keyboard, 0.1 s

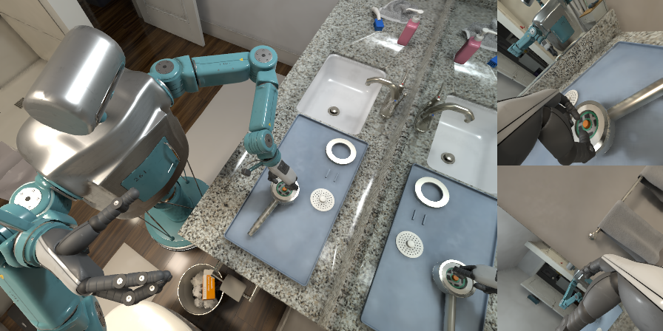R -147 325 61, 89 -9 45, 45 2 -89, 96, tips 15 -12 123, 21 106 124, 4 106 125. L 92 822 323, -4 100 2, -90 -4 44, 14, tips 17 -26 106, 17 -67 108, 6 -43 74. Base. Camera 879, -3 90 44, 100 3 0

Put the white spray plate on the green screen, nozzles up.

L> d8 r4 s2 k2 q2
